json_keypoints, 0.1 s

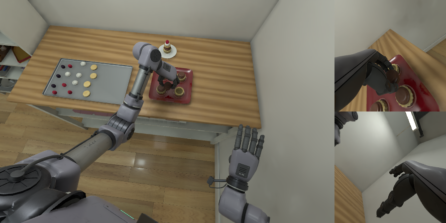R 416 -173 1003, 90 -3 -43, 42 30 86, 96, tips 15 -12 123, 26 105 124, 5 106 125, -16 106 122, -40 102 103. L 561 204 892, -1 0 -100, -32 95 0, 38, tips 15 -18 124, 23 -71 126, 5 -71 125, -12 -42 57, -28 -39 52. Base. Camera 210 26 1524, 32 17 -93, 46 -89 0
{"right": {"points": [307.9, -169.6, 1055.1, 391.5, -190.5, 953.3, 440.5, -155.8, 1052.6], "thumb": [15.0, -12.1, 123.1], "index": [25.9, 105.5, 124.4], "middle": [5.0, 106.4, 125.3], "ring": [-16.1, 106.2, 121.7], "little": [-39.7, 102.0, 103.2]}, "left": {"points": [561.3, 203.2, 1012.3, 551.5, 231.0, 892.4, 569.9, 176.0, 892.1], "thumb": [14.9, -18.2, 124.3], "index": [22.6, -71.2, 125.7], "middle": [5.0, -71.2, 125.2], "ring": [-11.7, -41.9, 57.1], "little": [-27.5, -39.1, 52.3]}, "base": [0.0, 0.0, 0.000]}

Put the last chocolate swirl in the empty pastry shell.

{"right": {"points": [308.0, -169.8, 1055.3, 391.4, -190.3, 953.4, 440.6, -155.8, 1052.6], "index": [25.9, 105.4, 124.4], "middle": [5.0, 106.3, 125.3], "ring": [-16.1, 106.2, 121.8]}, "left": {"points": [585.0, 160.2, 1008.2, 578.0, 181.5, 888.4, 592.5, 140.6, 888.1], "thumb": [15.7, -25.1, 123.8], "index": [22.6, -67.1, 125.0], "middle": [5.0, -67.4, 124.2], "ring": [-11.5, -41.9, 57.0], "little": [-27.1, -38.4, 52.8]}}
